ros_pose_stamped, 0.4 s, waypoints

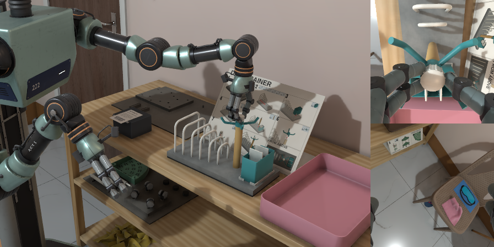R 504 -286 991, 65 -9 -76, 41 -79 45, 126, tips 0 -75 146, 12 74 147, -12 74 147. L 699 210 1001, -1 0 -100, 44 90 0, 19, tips 0 21 145, 12 -16 146, -12 -15 146. Base. Camera 952 -1102 1606, -29 85 -43, 94 33 1
right_pose: {position: {x: 0.5040, y: -0.2865, z: 0.9909}, orientation: {x: 0.892, y: 0.285, z: 0.315, w: 0.153}}
right_gripper: {position: 0.1261}
right_thumb: {thumb_x: 0.0000, thumb_y: -0.0749, thumb_z: 0.1456}
right_index: {index_x: 0.0115, index_y: 0.0737, index_z: 0.1467}
right_middle: {middle_x: -0.0115, middle_y: 0.0737, middle_z: 0.1467}
left_pose: {position: {x: 0.6992, y: 0.2099, z: 1.0005}, orientation: {x: -0.224, y: -0.975, z: 0.000, w: 0.003}}
left_gripper: {position: 0.0194}
left_thumb: {thumb_x: 0.0000, thumb_y: 0.0210, thumb_z: 0.1448}
left_index: {index_x: 0.0115, index_y: -0.0158, index_z: 0.1464}
left_middle: {middle_x: -0.0115, middle_y: -0.0150, middle_z: 0.1462}
base: {forward: 0.0000, left: 0.0000, turn_left: 0.000}

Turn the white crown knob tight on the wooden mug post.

right_pose: {position: {x: 0.5041, y: -0.2853, z: 0.9913}, orientation: {x: 0.892, y: 0.286, z: 0.316, w: 0.152}}
right_index: {index_x: 0.0115, index_y: 0.0736, index_z: 0.1468}
right_middle: {middle_x: -0.0115, middle_y: 0.0736, middle_z: 0.1468}
left_pose: {position: {x: 0.6986, y: 0.2118, z: 1.0005}, orientation: {x: -0.362, y: -0.932, z: -0.001, w: 0.004}}
left_gripper: {position: 0.0046}
left_thumb: {thumb_x: 0.0000, thumb_y: -0.0005, thumb_z: 0.1358}
left_index: {index_x: 0.0115, index_y: 0.0038, index_z: 0.1379}
left_middle: {middle_x: -0.0115, middle_y: 0.0020, middle_z: 0.1392}
base: {forward: 0.0000, left: -0.0002, turn_left: 0.000}
